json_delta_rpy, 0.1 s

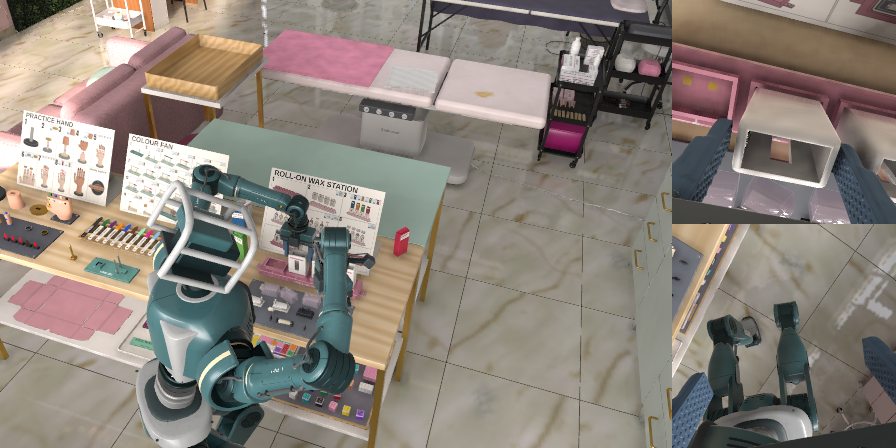R 310 -166 390, 0 0 -100, 0 -100 0, 110. L 439 329 96, 1 1 -100, 71 -71 0, 73. Base. Camera -165 -1052 1466, 37 68 -63, 89 -45 4

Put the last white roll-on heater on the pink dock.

{"left": {"position": {"x": 0.0, "y": -0.2, "z": 1.3}, "grip": 0.71}}
